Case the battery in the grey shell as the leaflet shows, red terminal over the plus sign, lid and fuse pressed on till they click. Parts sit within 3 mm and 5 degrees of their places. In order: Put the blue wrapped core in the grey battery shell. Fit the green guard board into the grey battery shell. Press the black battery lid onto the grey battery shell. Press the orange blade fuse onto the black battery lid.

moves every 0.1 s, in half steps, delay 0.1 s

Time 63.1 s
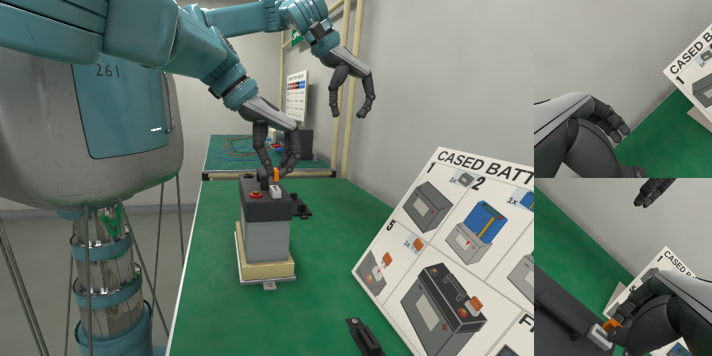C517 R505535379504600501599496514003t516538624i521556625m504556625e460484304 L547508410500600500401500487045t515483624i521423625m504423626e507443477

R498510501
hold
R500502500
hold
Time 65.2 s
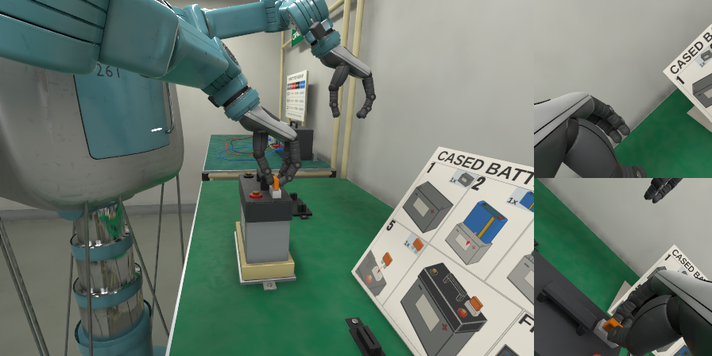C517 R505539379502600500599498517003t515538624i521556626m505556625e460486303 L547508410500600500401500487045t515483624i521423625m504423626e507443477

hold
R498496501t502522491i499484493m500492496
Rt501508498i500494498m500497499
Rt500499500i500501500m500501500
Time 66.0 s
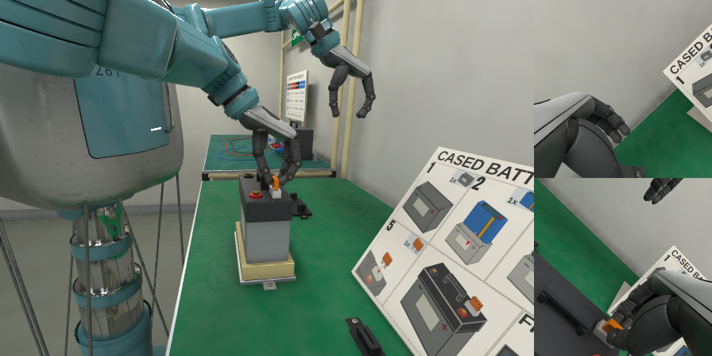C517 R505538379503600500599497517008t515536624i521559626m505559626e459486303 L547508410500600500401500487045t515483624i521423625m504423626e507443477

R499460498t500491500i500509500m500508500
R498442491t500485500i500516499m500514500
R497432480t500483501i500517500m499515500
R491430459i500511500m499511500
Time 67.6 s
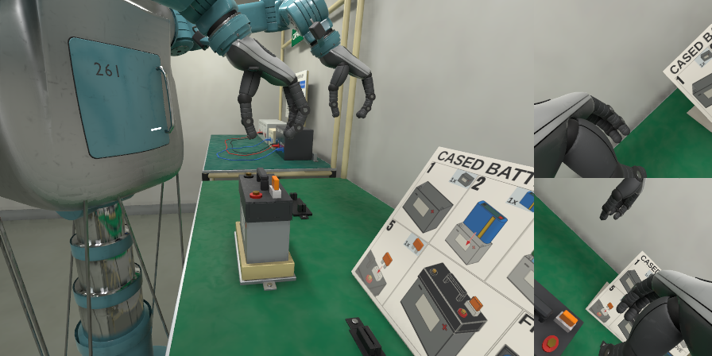C517 R502515366503600500599497517045t515516625i521577625m504577625e455472291 L547508410500600500401500487045t515483624i521423625m504423626e507443477

hold
hold
hold
hold
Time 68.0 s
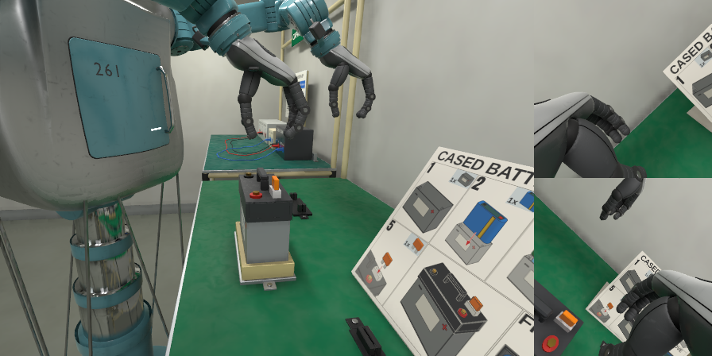C517 R502515366503600500599497517045t515516625i521577625m504577625e455472291 L547508410500600500401500487045t515483624i521423625m504423626e507443477

done
